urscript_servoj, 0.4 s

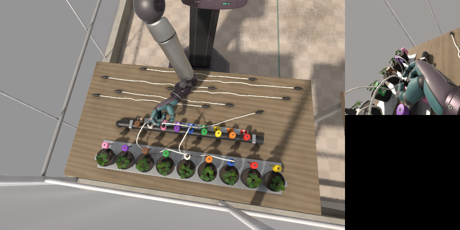R joints 28 85 27 93 9 -81 53, 663 -119 88, 96 11 -26, 12 -99 3, 9, tips 19 30 106, 18 64 107, 6 43 72, -10 41 62, -22 40 56. Torso joints 795. Base. Camera 867 10 909, -30 -11 -95, -14 99 -7
servoj([0.4962, 1.4903, 0.4643, 1.6280, 0.1643, -1.4052, 0.9181])
rq_move(231)
set_thumb([0.019, 0.030, 0.106])
set_index([0.018, 0.064, 0.107])
set_middle([0.006, 0.043, 0.072])
set_ring([-0.010, 0.041, 0.062])
set_little([-0.022, 0.040, 0.056])
set_torso([0.795])
set_base([0.000, 0.000, 0.0000])

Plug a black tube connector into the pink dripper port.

servoj([0.5161, 1.4539, 0.4843, 1.6591, 0.1896, -1.3634, 0.9131])
rq_move(230)
set_thumb([0.018, 0.030, 0.106])
set_middle([0.006, 0.043, 0.074])
set_ring([-0.010, 0.041, 0.065])
set_little([-0.021, 0.040, 0.058])
